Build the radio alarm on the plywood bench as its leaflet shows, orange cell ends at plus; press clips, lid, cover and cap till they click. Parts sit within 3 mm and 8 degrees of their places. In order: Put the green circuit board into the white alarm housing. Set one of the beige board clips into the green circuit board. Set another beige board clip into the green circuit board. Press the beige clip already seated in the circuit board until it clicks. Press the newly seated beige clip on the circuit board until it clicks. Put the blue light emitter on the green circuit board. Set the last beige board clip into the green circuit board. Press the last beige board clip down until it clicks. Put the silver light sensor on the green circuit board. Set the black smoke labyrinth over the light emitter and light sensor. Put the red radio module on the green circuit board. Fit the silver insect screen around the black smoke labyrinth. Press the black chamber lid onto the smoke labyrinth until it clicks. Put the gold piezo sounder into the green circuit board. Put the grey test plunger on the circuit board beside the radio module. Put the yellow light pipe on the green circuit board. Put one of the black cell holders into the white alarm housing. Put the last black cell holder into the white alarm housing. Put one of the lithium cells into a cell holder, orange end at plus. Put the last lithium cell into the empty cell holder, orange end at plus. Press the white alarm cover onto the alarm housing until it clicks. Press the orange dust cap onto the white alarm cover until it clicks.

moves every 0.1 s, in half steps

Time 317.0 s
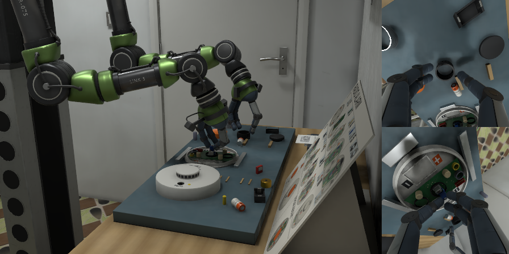C517 R513593518503587549435465567001t500489645i512511647m488504645e413544500 L539594560500600500565500424046t500532646i512469646m488469646e445545600

hold
R498498499 L498498499
hold
L497498498
R498498499
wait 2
R497500500494500495500 L498506499
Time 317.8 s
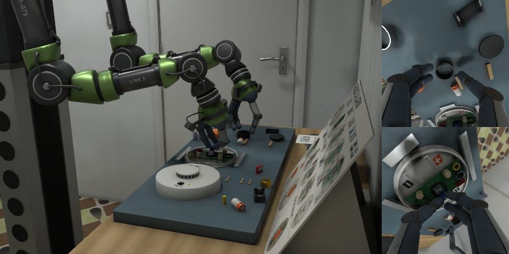C517 R513593518503587549435465567001t500489645i512511647m488504645e413544500 L539594560500600500565500424046t500532646i512469646m488469646e445545600

R497500500486498492500 L498514499
R496500502478498486500 L498518499
R496500502475496484500 L497518500t500496500i500504500m500504500
R495500504476498485500 Lt500495500i500505500m500505500
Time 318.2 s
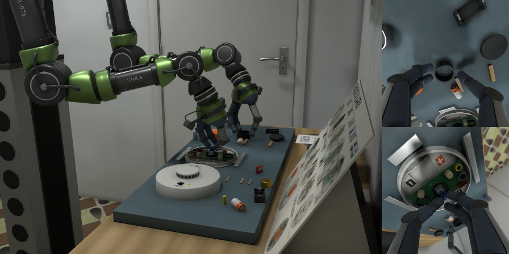C517 R513593518508591541432475569001t500489645i512511647m488504645e410545501 L539597559500600500565500424045t500531646i512470646m488469646e445545600

R496500502481498489500 L497508500t500495500
R496502502 Lt500495500i500505500m500505500
Lt500496500i500505500m500505500
R497504500 Lt500498499i500501500m500501500
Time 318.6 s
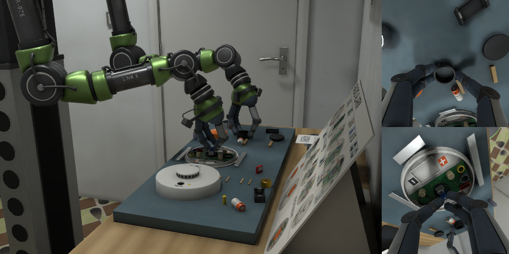C517 R513594518512594533431484570001t500489645i512511647m488504645e408545501 L539598560500600500565500424035t500526646i512474647m488474647e445545600

R496502502 Lt500495498i500502499m500503499
R496502505 Lt500493498i500504499m500504499
R495502506 Lm500505499
R496502502510500503500 Li500505499
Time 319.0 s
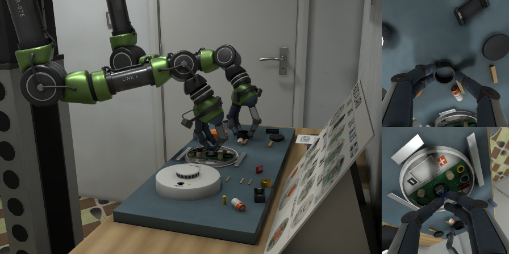C517 R512594519512594533431484570001t500489645i512511647m488504645e408545501 L539598560500600500565500424034t500525645i512474646m488474647e445545600

R497502498522500507500
R499502492531500508500 Lm500506499
R500502490536500509500
R500502490528500506500
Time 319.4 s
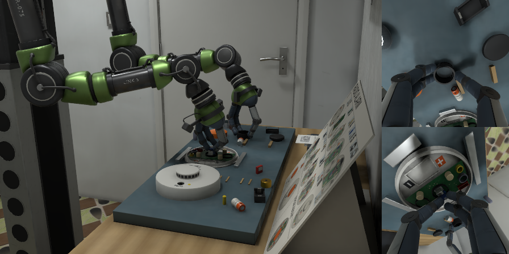C517 R512594518509589545432472568001t500489645i512511647m488504645e409545500 L539598559500600500565500424034t500525645i512475646m488474647e445545600

R500502493
hold
hold
hold
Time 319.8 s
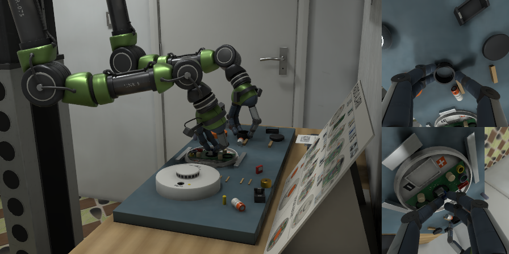C517 R513595517507585552432466565001t500489645i512511647m488504645e410545500 L539598560500600500565500424034t500525645i512475646m488474647e445545600

hold
R498500499
Ri500494498
Rt500501499i500498499
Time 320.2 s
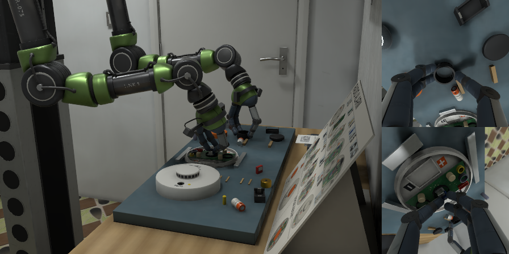C517 R513595517507585552432466565001t500489645i512511647m488504645e410545500 L539598560500600500565500424034t500525645i512475646m488474647e445545600

Rt500499500i500501500m500501500
Rt500497500i500502500m500503500
Rt500496500i500503499m500504500
Rm500504500
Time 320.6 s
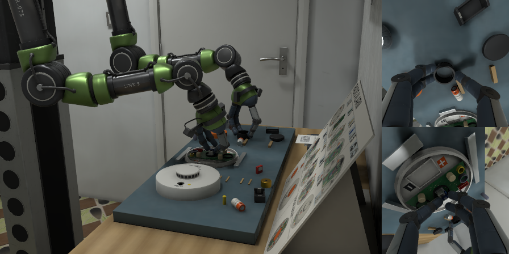C517 R513595517507585552432466565007t500486645i512514647m488507645e410545500 L539598560500600500565500424034t500525645i512475646m488474647e445545600

R499500502t500497500
Ri500501500
R500498500499502502500
R501488498497510500500t500498501
